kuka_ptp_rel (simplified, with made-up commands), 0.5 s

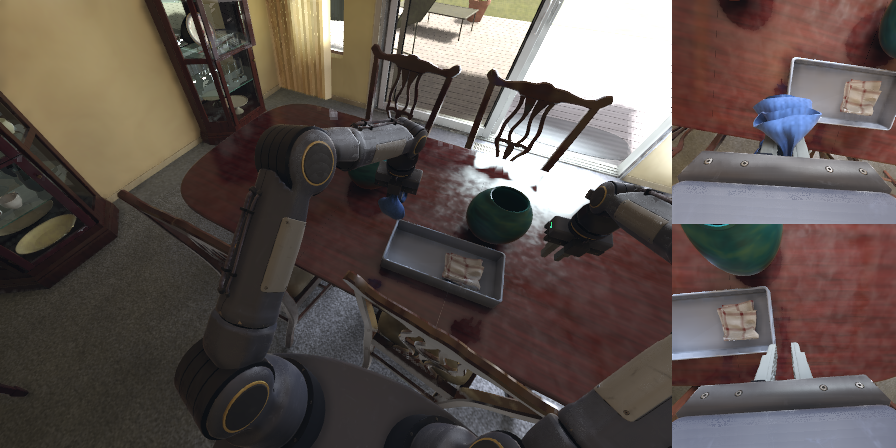R joints 18 41 6 72 -28 57 3, 584 -380 978, 13 -4 -99, -10 -100 3, 20. L joints -19 56 0 61 -22 66 24, 614 43 1003, 10 -2 -99, -6 -100 1, 12. Torso joints 567. Base. Camera 45 23 1575, 59 20 -78, 32 -95 0

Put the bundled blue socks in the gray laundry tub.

R: PTP_REL {A1 3.81, A2 -2.62, A3 1.36, A4 -0.83, A5 3.03, A6 1.86, A7 -5.12}
L: PTP_REL {A1 -3.08, A2 20.18, A3 0.46, A4 -18.08, A5 0.85, A6 0.52, A7 1.72}
L: GRIP(7.7)
